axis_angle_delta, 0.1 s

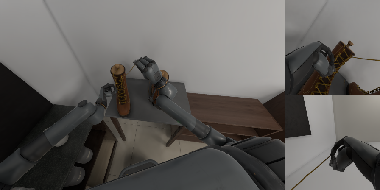R 517 -97 394, 83 52 20, -36 22 91, 0, tips 18 41 107, 24 51 109, 6 45 65, -13 42 58. L 599 32 185, 48 -86 -16, -88 -47 -7, 0, tips 17 -39 108, 24 -51 109, 6 -45 65, -13 -42 58. Base. Camera 124 -21 630, 62 -17 -76, -27 -96 0

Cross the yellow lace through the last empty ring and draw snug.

right position: 0.2 -0.2 4.1; rotation: -0.87 -0.46 0.16 9.2; thumb: 0.0 0.4 -0.2; index: -0.1 -0.4 -0.2; middle: 0.0 0.0 0.0; ring: 0.0 -0.1 0.0
left position: 0.0 0.0 0.0; thumb: 0.1 -0.5 -0.2; index: -0.1 0.5 -0.3; middle: 0.0 0.0 0.0; ring: 0.0 0.1 0.0
